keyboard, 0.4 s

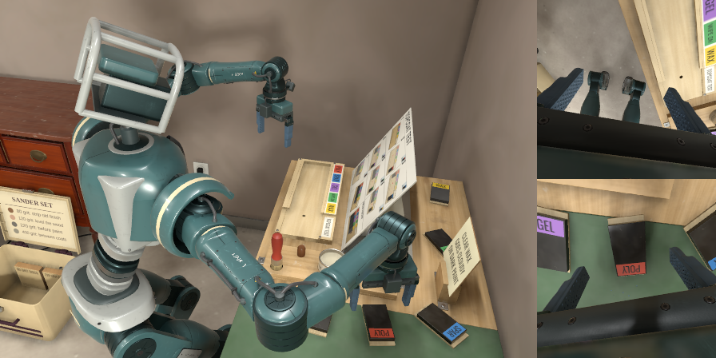R 253 770 654, 0 100 0, 99 0 12, 110. L 21 641 1184, 0 100 0, 67 0 -74, 110. Base. Camera 845, 0 56 83, 100 -1 0

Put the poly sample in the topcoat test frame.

R> d2 f7 s2 e5
